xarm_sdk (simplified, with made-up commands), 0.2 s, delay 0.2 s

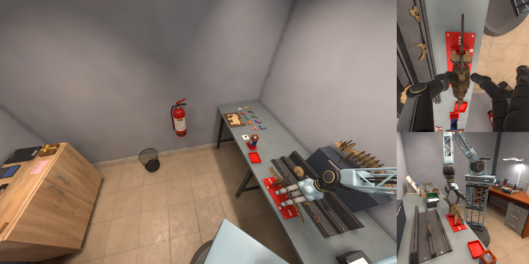R 567 -74 154, 4 15 -99, -72 69 7, 37, tips 0 -32 176, 30 118 162, 0 28 178, -30 120 161. Base. Camera 8 248 979, 59 39 -71, 55 -83 0
arm.set_servo_cartesian([567.4, -74.3, 154.0, 175.9, 7.8, -134.6])
arm.set_gripper_position(205)
arm.move_thumb(0.0, -31.7, 175.7)
arm.move_index(30.3, 118.2, 162.4)
arm.move_middle(0.0, 28.2, 178.3)
arm.move_ring(-30.3, 119.7, 161.1)
base.move(0.0, 0.0, 0.0)

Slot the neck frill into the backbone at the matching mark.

arm.set_servo_cartesian([569.1, -74.6, 173.6, 175.9, 7.8, -136.6])
arm.set_gripper_position(291)
arm.move_thumb(0.0, -39.9, 175.9)
arm.move_index(30.3, 123.5, 158.0)
arm.move_middle(0.0, 38.6, 178.3)
arm.move_ring(-30.3, 123.8, 157.6)
base.move(0.2, 0.0, 0.0)
